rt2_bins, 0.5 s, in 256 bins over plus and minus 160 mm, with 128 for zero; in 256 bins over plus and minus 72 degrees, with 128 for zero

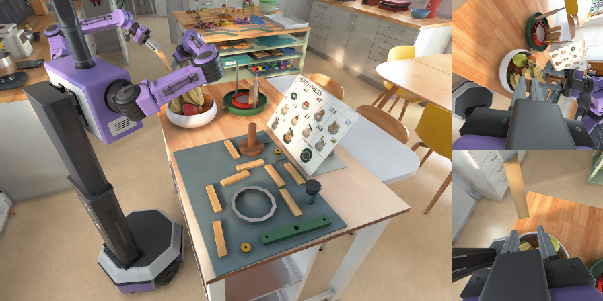R 501 35 1177, 1 69 -72, 100 -2 0, 38. L 496 174 1234, 37 -63 -68, -3 -74 67, 11. Base. Camera -318 -1001 1674, 58 51 -64, 65 -76 -1

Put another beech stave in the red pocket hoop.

0 122 34 128 116 131 120 140 111 141 126 160 125 112 255 128 128 128
